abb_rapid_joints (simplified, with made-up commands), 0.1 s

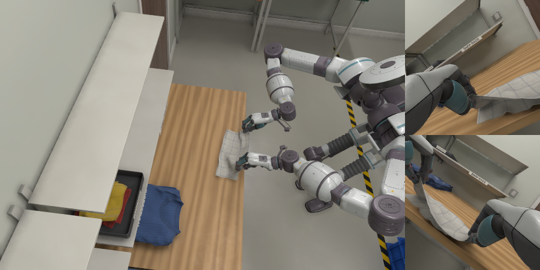R joints 105 53 -88 137 4 -92 92, 687 -150 835, 49 -8 -87, 86 -14 50, 0, tips 17 49 154, 26 62 154, 6 60 154. L joints 140 48 -122 121 8 -48 102, 800 87 864, 49 -16 -86, -82 26 -51, 0, tips 20 -53 151, 30 -68 155, 6 -68 153. Torso joints 293. Base. Camera 1257 766 2194, -19 -55 -81, -97 23 7
T_ROB_R: MoveAbsJ [105.1,52.9,-88.1,136.6,4.3,-92.5,92.2], v10, fine, tool0;
T_ROB_R: g_MoveTo 0.0;
T_ROB_R: Set_thumb [17.1,49.0,153.9];
T_ROB_R: Set_index [25.8,61.7,154.3];
T_ROB_R: Set_middle [6.1,59.5,153.8];
T_ROB_L: MoveAbsJ [140.3,47.5,-121.9,120.6,7.7,-48.5,101.9], v10, fine, tool0;
T_ROB_L: g_MoveTo 0.0;
T_ROB_L: Set_thumb [20.5,-52.6,150.7];
T_ROB_L: Set_index [29.6,-68.1,154.6];
T_ROB_L: Set_middle [5.9,-67.6,152.7];
Set_torso [292.8];
Set_base [0.0,0.0,0.0];

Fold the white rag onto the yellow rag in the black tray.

T_ROB_R: MoveAbsJ [105.5,53.0,-87.4,136.4,4.8,-92.2,91.7], v80, fine, tool0;
T_ROB_R: Set_thumb [23.8,78.0,142.8];
T_ROB_R: Set_index [28.3,45.1,147.5];
T_ROB_R: Set_middle [6.5,53.4,150.5];
T_ROB_L: MoveAbsJ [140.2,47.4,-121.8,120.4,7.7,-48.5,101.9], v20, fine, tool0;
T_ROB_L: g_MoveTo 0.1;
T_ROB_L: Set_thumb [23.9,-69.9,143.6];
T_ROB_L: Set_index [28.9,-51.6,147.9];
T_ROB_L: Set_middle [6.6,-64.2,151.4];
Set_base [0.1,0.1,0.0];
